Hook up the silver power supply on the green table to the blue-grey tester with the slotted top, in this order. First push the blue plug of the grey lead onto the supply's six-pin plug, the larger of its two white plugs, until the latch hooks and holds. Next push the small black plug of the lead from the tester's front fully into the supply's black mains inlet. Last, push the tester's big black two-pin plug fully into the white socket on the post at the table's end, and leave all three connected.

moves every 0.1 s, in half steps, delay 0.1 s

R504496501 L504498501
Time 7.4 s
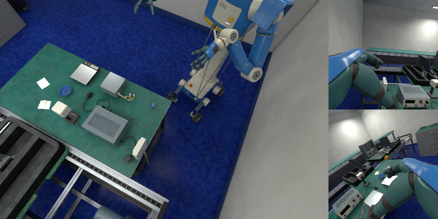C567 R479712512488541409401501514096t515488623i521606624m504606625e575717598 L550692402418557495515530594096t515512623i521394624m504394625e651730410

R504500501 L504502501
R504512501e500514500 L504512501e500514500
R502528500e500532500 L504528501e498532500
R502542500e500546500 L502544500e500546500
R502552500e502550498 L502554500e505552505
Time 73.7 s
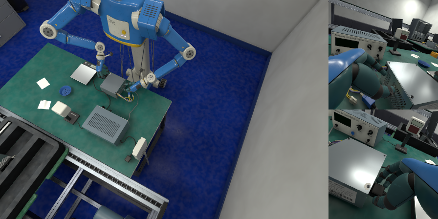C567 R399809450529594482450499413041t513518624i527573625m504574626e324728483 L442802419416548526536512592019t515477625i515430625m507457574e554751470

R496464497491502505500i495504500m500503500 L509452453494486517500
R487454490483500508500t501500500 L509452453494486517500
R476446483472498510500i498500500 L507450452494484515500
R467436475464496513500e484474512 L505450450494484515500
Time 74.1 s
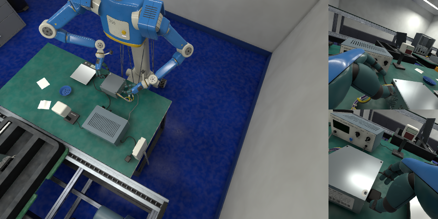C567 R398802448525593474449490414053t515513624i522580625m504581626e322726484 L443793409409539517526519595019t515477625i515430625m507457574e550755477

R461434474462496515500i499500500e482470514 L505450450494484513500
R459434472462496515500e482468516 L507452452496484514500
R459436472462496515500e481468518 L506456454496482512500
R462436470460494513500 L506458456497482510500
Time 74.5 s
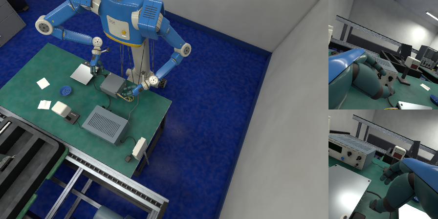C567 R389788441517585450455462420052t515513624i521580625m504581626e319719487 L445783398405530504512524596019t515477625i515430625m507457574e547758478

R462436470460494513500 L506460456497480510500
R460436470462496515500 L506466460497480508500
R460438470462496515500 L505472462499478508500
R471454480470496510500 L505476466499478506500
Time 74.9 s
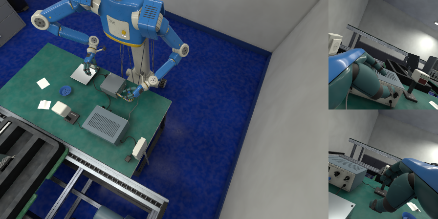C567 R382777435513573433461441429052t515513624i521580625m504581626e316713491 L445777390404526493500526597019t515477625i515430625m507457574e543761479

R485476490 L504482468499478506500
R496492499496500501500 L504490474499476506500
Re501498492 L503496476499474504500
R502498502 L502506482501474504500
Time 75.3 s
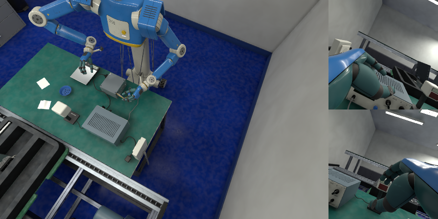C567 R379772433511566426464433435052t515513624i521580625m504581626e315711492 L446775384405522478484526595019t515477625i515430625m507457574e536765483

L502512486501474504500
L501514494502480502500
hold
hold
